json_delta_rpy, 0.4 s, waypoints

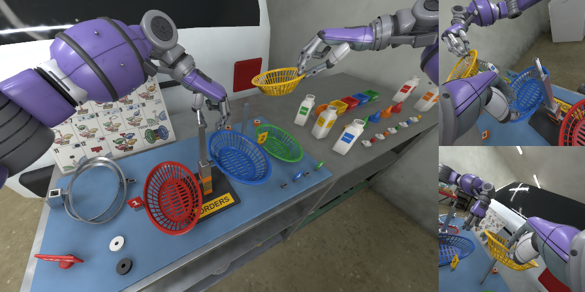R 579 -324 1114, 22 43 -88, 55 69 47, 0, tips 16 41 123, 25 54 125, 2 53 124, -11 43 55. L 541 -65 1009, -6 1 -100, 21 98 0, 20, tips 15 -29 124, 24 -65 125, 6 -65 125, -10 -40 66. Base. Head -11 44. Camera 181 -16 1273, 71 -14 -69, -19 -98 0

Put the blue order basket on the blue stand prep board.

{"right": {"position": {"x": -0.2, "y": 0.1, "z": 0.3}, "thumb": {"thumb_x": 3.4, "thumb_y": 24.7, "thumb_z": -12.1}, "index": {"index_x": -5.0, "index_y": -14.0, "index_z": -7.0}, "middle": {"middle_x": 2.4, "middle_y": -12.9, "middle_z": -7.9}, "ring": {"ring_x": 0.5, "ring_y": -0.5, "ring_z": 0.4}}, "left": {"position": {"x": -48.6, "y": -37.1, "z": 55.7}, "rotation": {"roll": 0.3, "pitch": 1.4, "yaw": 15.6}, "thumb": {"thumb_x": 0.1, "thumb_y": 0.3, "thumb_z": 0.1}, "index": {"index_x": -0.5, "index_y": 0.8, "index_z": -0.5}, "middle": {"middle_x": 0.0, "middle_y": -0.2, "middle_z": 0.1}, "ring": {"ring_x": 0.0, "ring_y": 0.0, "ring_z": 0.1}}, "base": {"forward": -0.1, "left": 0.1, "turn_left": 0.0}}
